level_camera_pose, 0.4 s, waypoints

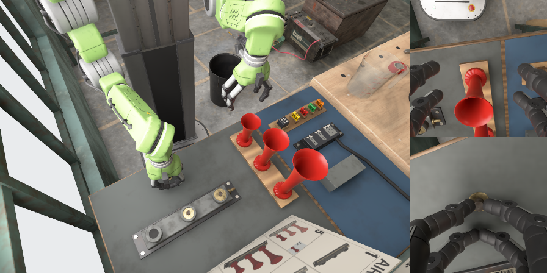R -96 699 246, 1 100 -4, 97 0 23, 7, tips 18 -10 146, 18 12 146, -18 7 143, -18 -5 143. L 134 552 458, 0 100 0, 93 0 36, 85, tips 18 50 147, 18 -50 147, -18 -50 147, -18 50 147. Base. Camera 715, 2 86 50, 100 -3 0
R476675311501600496597500523007t500500500i500500500m500500500r500500500 L534638365500600500593500536085t500500500i500500500m500500500r500500500 B500500500

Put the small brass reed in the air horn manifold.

R476670310501600496597500523000t500510495i500485494m500493497r500507496 Li500500499m500500499r500500499
